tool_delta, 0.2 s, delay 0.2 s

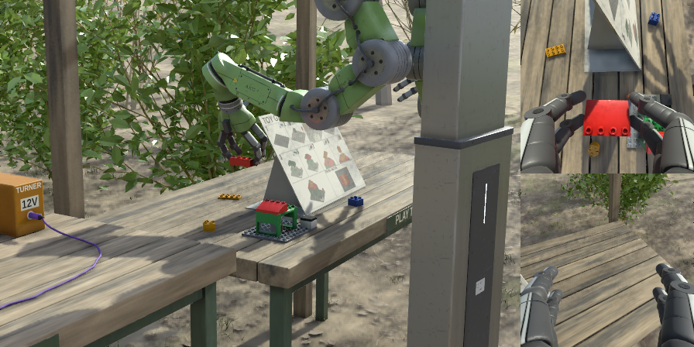R 503 296 2624, -43 58 70, 85 -1 53, 126, tips 18 -74 147, 18 74 147, -18 74 147, -18 -74 147. L -35 405 2111, 24 90 37, 84 0 -54, 57, tips 18 37 146, 18 -36 147, -18 -37 147, -18 37 147. Base. Camera 585, 0 21 98, 100 0 0

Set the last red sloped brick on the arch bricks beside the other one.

R500500500500500500500i500500500m500500500r500500500 L500500500500500500501t500500500i500500500m500518497r500482497 B484500500
